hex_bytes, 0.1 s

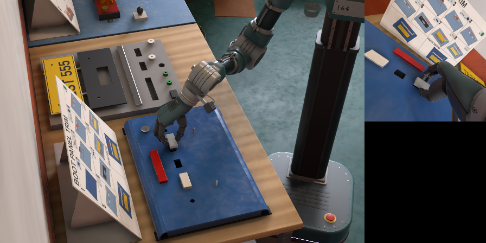R -20 1206 1217, 1 100 -4, -95 0 -30, 20, tips 15 29 124, 24 64 125, 6 64 125, -10 43 56, -22 42 51. Base. Camera 1271, 1 68 73, 100 -1 0

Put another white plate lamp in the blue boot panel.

802800811800800800F2D800800800800800800800800800800800800800800800800800800
